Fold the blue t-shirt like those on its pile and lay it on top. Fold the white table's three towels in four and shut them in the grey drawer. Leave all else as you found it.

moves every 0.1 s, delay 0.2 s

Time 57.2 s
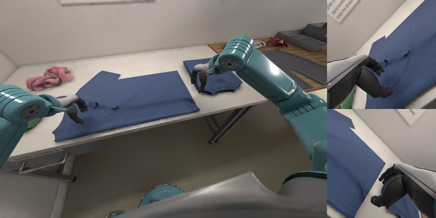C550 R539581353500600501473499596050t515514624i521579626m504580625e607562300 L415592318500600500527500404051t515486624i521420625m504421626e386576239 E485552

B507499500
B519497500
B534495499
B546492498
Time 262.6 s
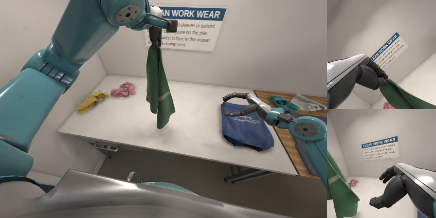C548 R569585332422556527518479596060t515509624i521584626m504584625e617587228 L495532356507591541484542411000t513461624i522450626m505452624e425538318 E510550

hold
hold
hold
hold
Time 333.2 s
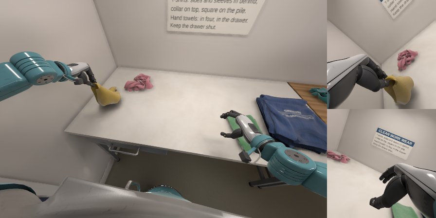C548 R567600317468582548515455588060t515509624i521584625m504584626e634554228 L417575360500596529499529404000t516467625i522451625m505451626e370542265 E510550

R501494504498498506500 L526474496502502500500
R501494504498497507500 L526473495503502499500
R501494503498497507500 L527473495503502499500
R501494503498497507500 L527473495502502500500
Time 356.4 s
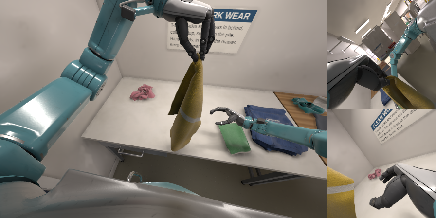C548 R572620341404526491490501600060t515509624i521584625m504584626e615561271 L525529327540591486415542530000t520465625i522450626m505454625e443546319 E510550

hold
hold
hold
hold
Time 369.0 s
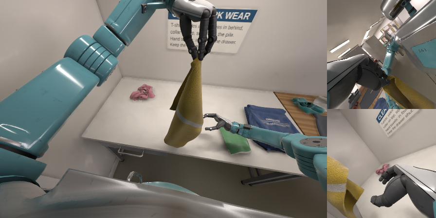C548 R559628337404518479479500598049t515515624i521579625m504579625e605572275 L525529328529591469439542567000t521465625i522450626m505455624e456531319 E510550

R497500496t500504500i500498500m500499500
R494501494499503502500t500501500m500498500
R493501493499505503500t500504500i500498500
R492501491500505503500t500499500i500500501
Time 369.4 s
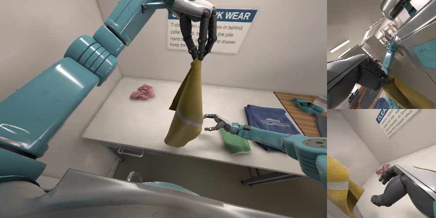C548 R558628336403516480480500598046t515517624i521578625m504578625e606572274 L525529328529591469439542567000t521465625i522450626m505455624e456531319 E510550

R492500492500505503500
R491500493500505503500
R491500493499504503500
R491500494499504504500
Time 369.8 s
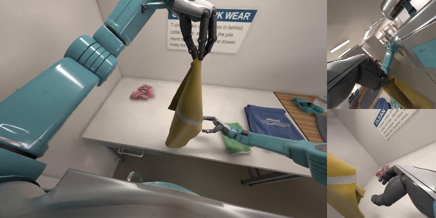C548 R554628333401512488488500599045t515517624i521577626m504577625e610571270 L525529328529591469439542567000t521465625i522450626m505455624e456531319 E510550

R492500495500505503500
R491500495500504503500
R490500495500503502500
R490500495500503502500
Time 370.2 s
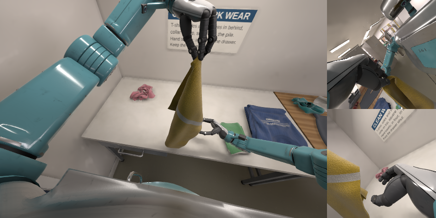C548 R551628330400507494494500600046t515517624i521577626m504577625e612573267 L525529328529591469439542567000t521465625i522450626m505455624e456531319 E510550

R490500495500503502500
R490500496500503502500
R489500497500503502500
R489499497500503502500
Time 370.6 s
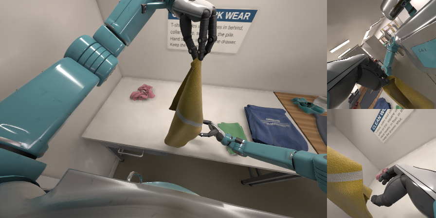C548 R546628328400504498498500600046t515517624i521577626m504577625e613574264 L525529328529591469439542567000t521465625i522450626m505455624e456531319 E510550

R489499498500503502500
R490500498500503502500
R489499499e497503501
R489499499500501501500e497501502
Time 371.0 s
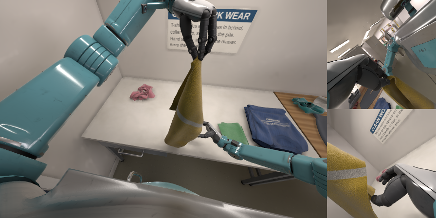C548 R542628327400501503503500600046t515517624i521577626m504577625e613576262 L525529328529591469439542567000t521465625i522450626m505455624e456531319 E510550

R489499500
R489500500
R490499500
R492499501
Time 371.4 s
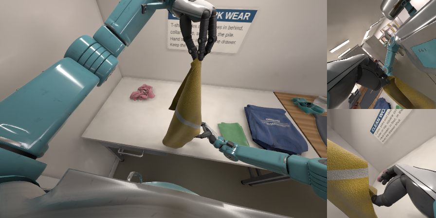C548 R538628327400500504504500600046t515517624i521577626m504577625e611578262 L525529328529591469439542567000t521465625i522450626m505455624e456531319 E510550

R494500501
hold
R499500500
hold
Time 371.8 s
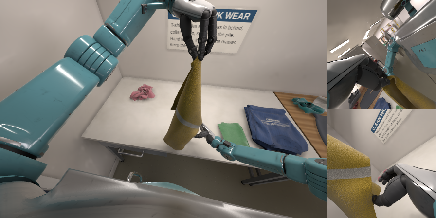C548 R534628327400500504504500600046t515517624i521577626m504577625e610579263 L525529328529591469439542567000t521465625i522450626m505455624e456531319 E510550

hold
hold
hold
hold
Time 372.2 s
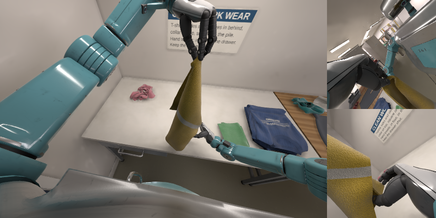C548 R534627327400500504504500600046t515517624i521577626m504577625e610579263 L525529328529591469439542567000t521465625i522450626m505455624e456531319 E510550

hold
hold
hold
hold
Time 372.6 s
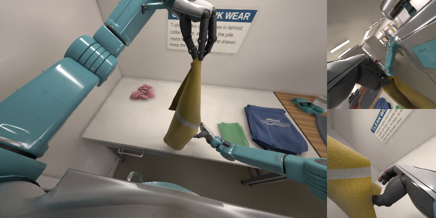C548 R534627327400500504504500600046t515517624i521577626m504577625e610579263 L525529328529591469439542567000t521465625i522450626m505455624e456531319 E510550

hold
hold
hold
hold
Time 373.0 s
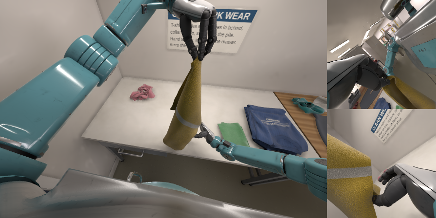C548 R534627327400500504504500600046t515517624i521577626m504577625e610579263 L525529328529591469439542567000t521465625i522450626m505455624e456531319 E510550

hold
hold
hold
hold
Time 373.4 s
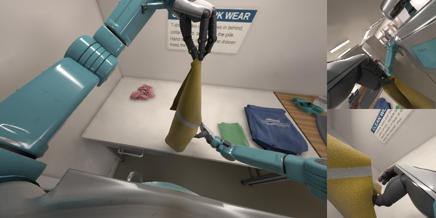C548 R534627327400500504504500600046t515517624i521577626m504577625e610579263 L525529328529591469439542567000t521465625i522450626m505455624e456531319 E510550

hold
hold
hold
hold
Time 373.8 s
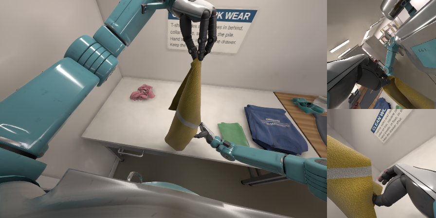C548 R534627327400500504504500600046t515517624i521577626m504577625e610579263 L525529328529591469439542567000t521465625i522450626m505455624e456531319 E510550

hold
hold
hold
hold
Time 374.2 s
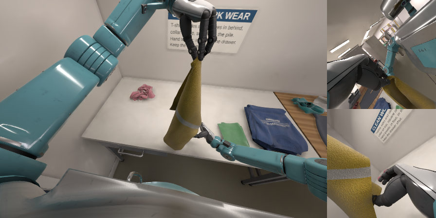C548 R534627327400500504504500600046t515517624i521577626m504577625e610579263 L525529328529591469439542567000t521465625i522450626m505455624e456531319 E510550

hold
hold
hold
hold
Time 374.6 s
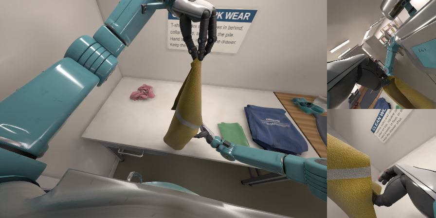C548 R534627327400500504504500600046t515517624i521577626m504577625e610579263 L525529328529591469439542567000t521465625i522450626m505455624e456531319 E510550

hold
hold
hold
hold
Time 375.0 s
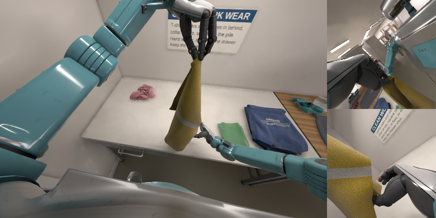C548 R534627327400500504504500600046t515517624i521577626m504577625e610579263 L525529328529591469439542567000t521465625i522450626m505455624e456531319 E510550

hold
hold
hold
hold
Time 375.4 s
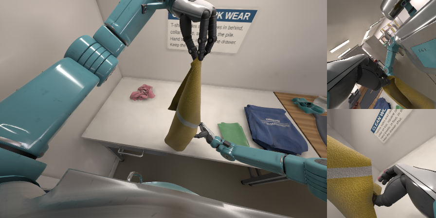C548 R534627327400500504504500600046t515517624i521577626m504577625e610579263 L525529328529591469439542567000t521465625i522450626m505455624e456531319 E510550

hold
hold
hold
hold
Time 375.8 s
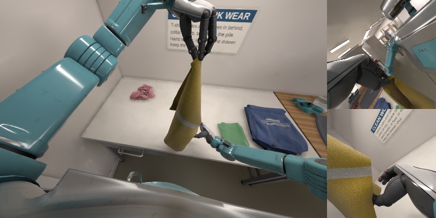C548 R534627327400500504504500600046t515517624i521577626m504577625e610579263 L525529328529591469439542567000t521465625i522450626m505455624e456531319 E510550

hold
hold
hold
hold
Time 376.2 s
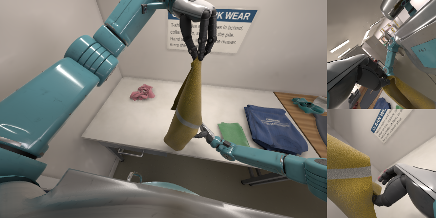C548 R534627327400500504504500600046t515517624i521577626m504577625e610579263 L525529328529591469439542567000t521465625i522450626m505455624e456531319 E510550

hold
hold
hold
hold
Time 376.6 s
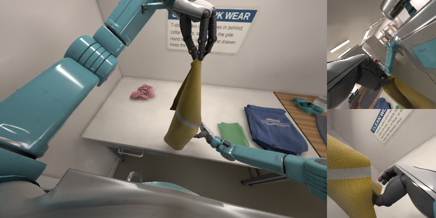C548 R534627327400500504504500600046t515517624i521577626m504577625e610579263 L525529328529591469439542567000t521465625i522450626m505455624e456531319 E510550

hold
hold
hold
hold
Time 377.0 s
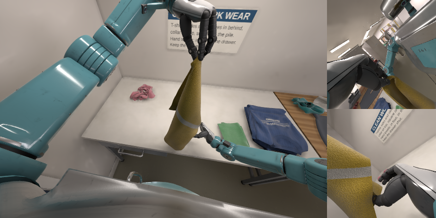C548 R534627327400500504504500600046t515517624i521577626m504577625e610579263 L525529328529591469439542567000t521465625i522450626m505455624e456531319 E510550

hold
hold
hold
hold
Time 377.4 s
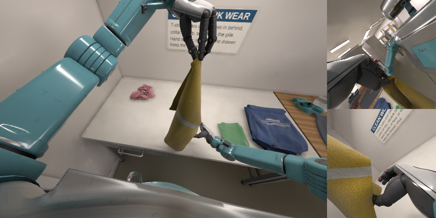C548 R534627327400500504504500600046t515517624i521577626m504577625e610579263 L525529328529591469439542567000t521465625i522450626m505455624e456531319 E510550

hold
hold
hold
hold
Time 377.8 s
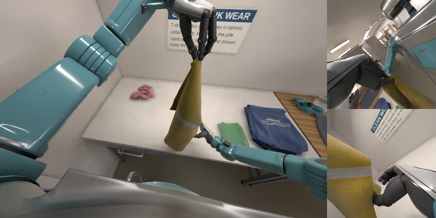C548 R534627327400500504504500600046t515517624i521577626m504577625e610579263 L525529328529591469439542567000t521465625i522450626m505455624e456531319 E510550

hold
hold
R498500501t500499500i500501499m500501500
R496500501t500496500i500503499m500503500
R494500502
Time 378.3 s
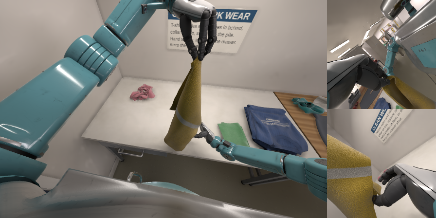C548 R534627327400500504504500600046t515517624i521577626m504577625e610579263 L525529328529591469439542567000t521465625i522450626m505455624e456531319 E510550

R493500503i500503500
R492500503m500501500
R492500503
R493500503
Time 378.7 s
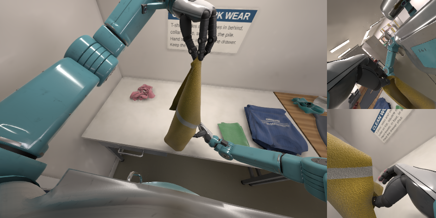C548 R531627328400500504504500600052t515513624i521580625m504580625e609579264 L525529328529591469439542567000t521465625i522450626m505455624e456531319 E510550

R493500504
R494500503
R496500502
R498500501
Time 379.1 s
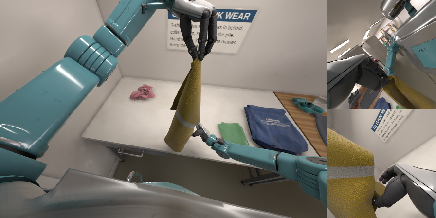C548 R528627330400500504504500600053t515513624i521581625m504580625e607580265 L525529328529591469439542567000t521465625i522450626m505455624e456531319 E510550

hold
hold
hold
hold
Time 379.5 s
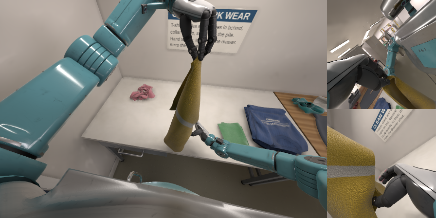C548 R527627330400500504504500600053t515513624i521581625m504580625e606581265 L525529328529591469439542567000t521465625i522450626m505455624e456531319 E510550

hold
hold
hold
hold
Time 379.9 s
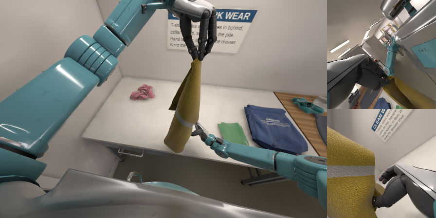C548 R527627330400500504504500600053t515513624i521581625m504580625e606581265 L525529328529591469439542567000t521465625i522450626m505455624e456531319 E510550

hold
hold
hold
hold
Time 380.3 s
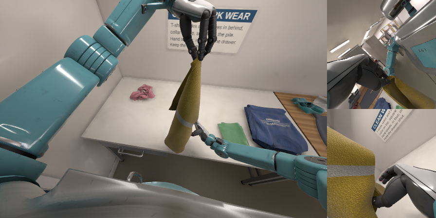C548 R527627330400500504504500600053t515513624i521581625m504580625e606581265 L525529328529591469439542567000t521465625i522450626m505455624e456531319 E510550

hold
hold
hold
hold
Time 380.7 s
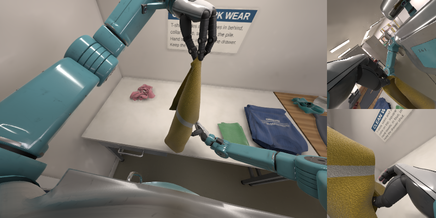C548 R527627330400500504504500600053t515513624i521581625m504580625e606581265 L525529328529591469439542567000t521465625i522450626m505455624e456531319 E510550

hold
hold
hold
hold
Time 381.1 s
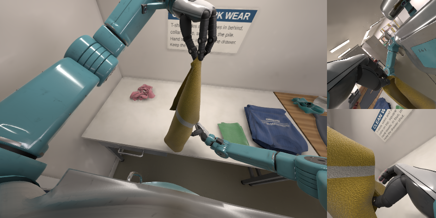C548 R527627330400500504504500600053t515513624i521581625m504580625e606581265 L525529328529591469439542567000t521465625i522450626m505455624e456531319 E510550

hold
hold
hold
hold
hold
